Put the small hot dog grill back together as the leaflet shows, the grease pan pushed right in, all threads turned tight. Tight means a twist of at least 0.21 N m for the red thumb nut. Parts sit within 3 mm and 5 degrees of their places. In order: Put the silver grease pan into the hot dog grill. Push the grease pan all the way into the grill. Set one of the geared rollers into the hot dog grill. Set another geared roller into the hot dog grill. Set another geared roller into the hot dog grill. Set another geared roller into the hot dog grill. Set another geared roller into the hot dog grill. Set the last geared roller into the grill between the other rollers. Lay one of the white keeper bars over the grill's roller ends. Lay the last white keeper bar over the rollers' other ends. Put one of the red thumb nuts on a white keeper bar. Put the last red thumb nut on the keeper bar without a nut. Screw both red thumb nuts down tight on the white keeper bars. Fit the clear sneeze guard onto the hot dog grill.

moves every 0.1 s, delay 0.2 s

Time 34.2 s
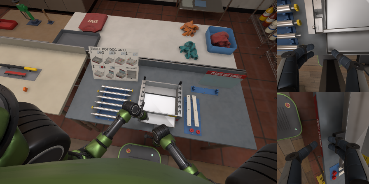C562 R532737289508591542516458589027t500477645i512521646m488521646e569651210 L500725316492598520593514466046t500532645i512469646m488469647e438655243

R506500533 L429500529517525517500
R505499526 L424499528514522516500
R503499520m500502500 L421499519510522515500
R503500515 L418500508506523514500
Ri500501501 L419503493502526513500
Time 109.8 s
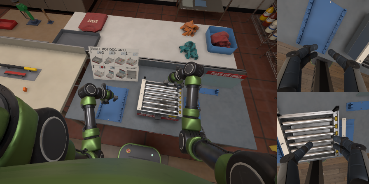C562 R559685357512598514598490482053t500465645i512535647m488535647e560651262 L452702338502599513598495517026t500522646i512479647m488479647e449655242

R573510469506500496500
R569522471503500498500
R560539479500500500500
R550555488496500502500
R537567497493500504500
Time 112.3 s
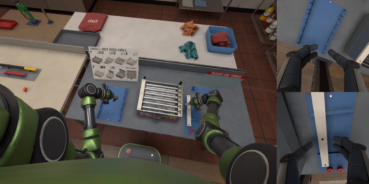C562 R604740337500600500598500482053t500465645i512535647m488534647e579646269 L452702338502599513598495517026t500522646i512479647m488479647e449655242

R499518500t500504500i500495500m500495500
R499518499t500504500i500495500m500495500
R500516499t500504500i500495500m500495500
Rt500504500i500495500m500495500
R500505499t500504500i500495500m500495500
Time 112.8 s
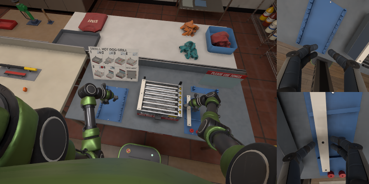C562 R604746337500600500598500482038t500472645i512527647m488527647e581644273 L452702338502599513598495517026t500522646i512479647m488479647e449655242

Rt500504500i500495500m500495500
R499500499t500504500i500495500m500495500
Rt500501501i500495500m500495500
Rt500503499i500497499m500497499
Rt500513496i500491497m500491497
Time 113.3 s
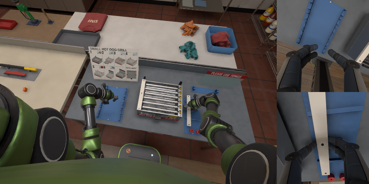C562 R604748337500600500598500482027t500476645i512521647m488521647e583642275 L452701338502599514598495517026t500522646i512479647m488479647e449655242

Rt500521491i500486494m500486494
Rt500522491i500484494m500484494
Rt500522491i500483493m500482493
R500498499t500521492
R500493499
R500485499
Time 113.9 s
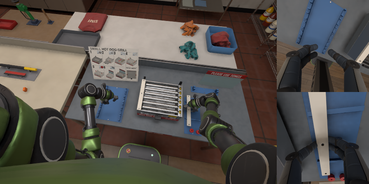C562 R604748337500600500598500482024t500479644i512520646m488520646e583642275 L452702338502599513598495517026t500522646i512479647m488479647e449655242

R499471500
R499457501
R498442503501500499500
R496431504502500498500
R489424504502500497500
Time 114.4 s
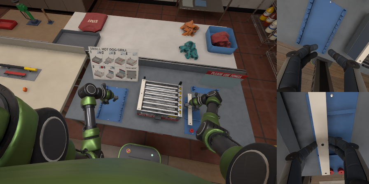C562 R604740338500600500598500482024t500479644i512520646m488520646e579645270 L452701337502599513598495517026t500522646i512479647m488479647e448655242

R480424506
R464437512500500498500
R449453519499500499500
R441470522497500499500
R441483522
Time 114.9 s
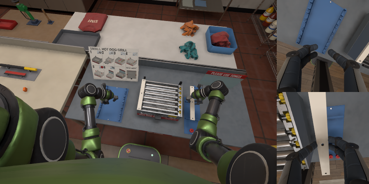C562 R598713341503600502598497482024t500479644i512520646m488520646e571650262 L452701338502599514598495517026t500522646i512479647m488479647e449655243

R456497515498500500500
R474508508
R489511502
hold
hold
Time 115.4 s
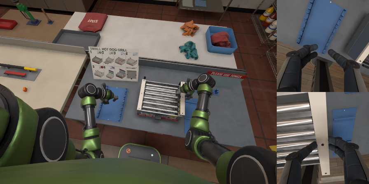C562 R581710347504600499598496482024t500479644i512520646m488520646e566651263 L452702337502599513598495517026t500522646i512479647m488479647e449655242

hold
hold
hold
R500500500
R500502500
R500504500
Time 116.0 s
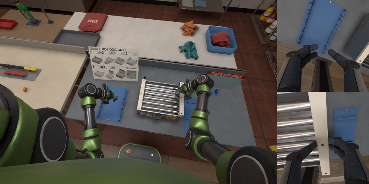C562 R580711348504600499598496482024t500479644i512520646m488520646e566650264 L452702338502599513598495517026t500522646i512479647m488479647e449655242

R500506499
R500508499
R500509499
R500511499
R500513499
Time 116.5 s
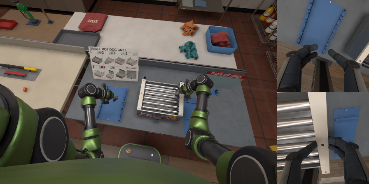C562 R580713348504600499598496482024t500479644i512520646m488520646e566650264 L452702338502599513598495517026t500522646i512479647m488479647e449655242

R500513499
R500511499
R500507499
hold
hold
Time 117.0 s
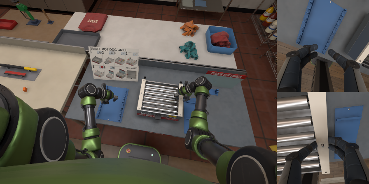C562 R580718348504600499598496482024t500479644i512520646m488520646e566650265 L452702338502599513598495517026t500522646i512479647m488479647e449655242

hold
hold
Rt500516495i500487496m500486495
R500498499t500505499i500495499m500495499
R500495499t500499500i500501500m500501500
R500490499t500498500i500502500m500502500
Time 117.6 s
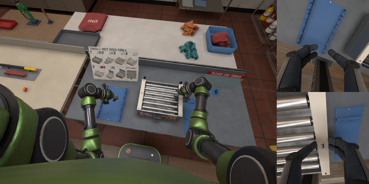C562 R580719348504600499598496482024t500478644i512520646m488520646e566650265 L452702338502599513598495517026t500522646i512479647m488479647e449655242

R500480499t500497500i500503500m500503500
R502470497500501500500t500497500i500504500m500504500
R514464487500507500500t500493500i500508500m500509500
R528464475500515501500i500507500
R541470460500524501500i500505500
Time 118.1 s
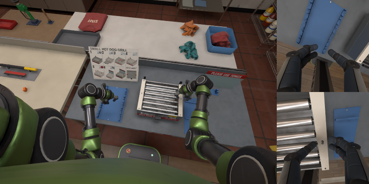C562 R581713348504600500598496482033t500474645i512524647m488524647e566650264 L452702338502599513598495517026t500522646i512479647m488479647e449655242

R549478449501530502500i500503500
R552486441501534501500
R551493437501535501500
R545504435501536501500
R539516435501536501500
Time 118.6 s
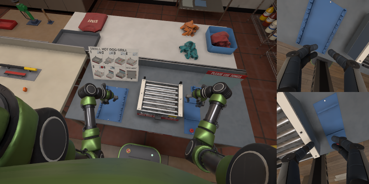C562 R597703332502600500587499451045t500468645i512531647m488531647e566654252 L452701338502599513598495517026t500522646i512479647m488479647e449655242

R532533440501533501500
R527548446500530501500
R521560454500525501500
R516567459500522500500
R510567461500519499500
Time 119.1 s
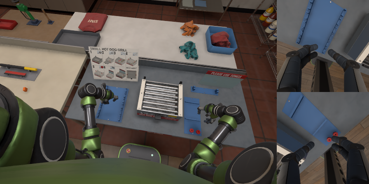C562 R611713309499600501558501418045t500468645i512531647m488531647e558656237 L452702338502599514598495517026t500522646i512479647m488479647e449655243

R504563463499516499500
R501550468499512499500
R498537475499509499500
R498522484
hold
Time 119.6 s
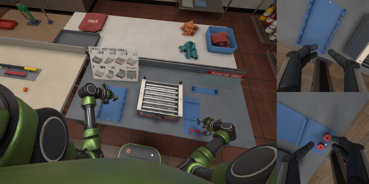C562 R614736296499600501538501407045t500468645i512531647m488531647e553656233 L452702338502599513598495517026t500522646i512479647m488479647e449655243

hold
hold
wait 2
R500504499t500504501i500495500m500495500
R500508499
R500514500t500505500i500495500m500494500
